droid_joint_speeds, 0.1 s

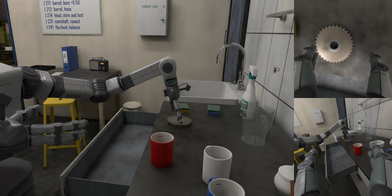R joints 29 39 -2 135 -82 55 -111, 447 -68 1107, 31 95 -7, 94 -32 -12, 126, tips 0 -75 146, 12 74 147, -12 74 147. L joints 72 54 -26 71 -126 102 -79, 690 506 919, 22 6 -97, 22 -98 -1, 126, tips 0 75 146, 12 -74 147, -12 -74 147. Torso joints 151. Camera 728 -474 1293, -18 94 -29, 98 19 1

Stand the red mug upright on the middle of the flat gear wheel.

[0.00, 0.00, 0.00, 0.00, 0.00, 0.00, 0.00, 0.00, 0.000, 0.000, 0.000, 0.000, 0.000, 0.000, 0.000, 0.000, 0.000, -0.27, 0.15, 0.18, 0.64, 0.44, -0.16, -0.08, 0.00, 0.000, 0.000, 0.000, 0.000, 0.000, 0.000, 0.000, 0.000, 0.000, 0.000]
